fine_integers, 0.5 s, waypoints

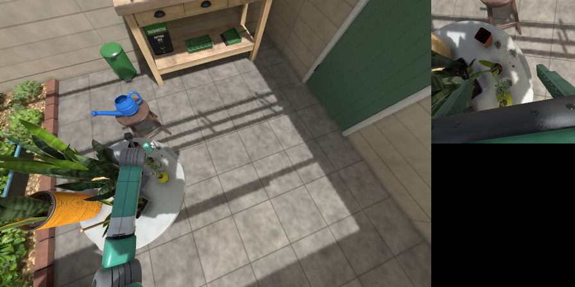R 458 377 849, 38 35 -86, 69 -73 0, 110. Camera 256 3 1529, 36 2 -93, 5 -100 0
45844,37653,84895,-26476,-10567,-7382,11000

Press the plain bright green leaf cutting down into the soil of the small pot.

45992,37958,84925,-26486,-10580,-7389,11000
